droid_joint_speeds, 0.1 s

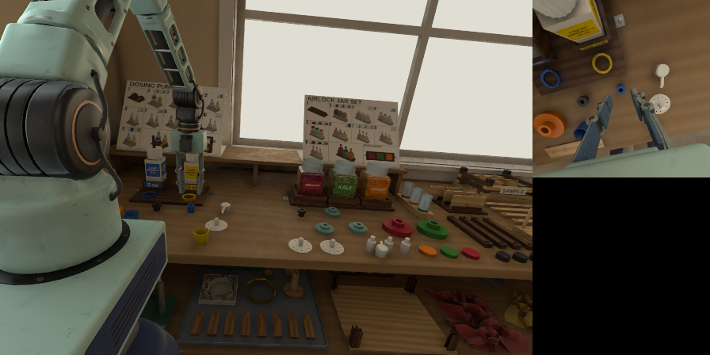R joints -5 38 -11 104 10 40 -12, 519 -34 950, -1 0 -100, 0 -100 0, 42. Torso joints 443. Base. Camera -260 -239 1289, 94 -4 -35, -2 -100 8

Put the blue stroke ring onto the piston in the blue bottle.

[0.02, 0.10, 0.02, -0.01, 0.03, -0.10, -0.02, 0.69, 0.000, 0.000, 0.000, 0.00]
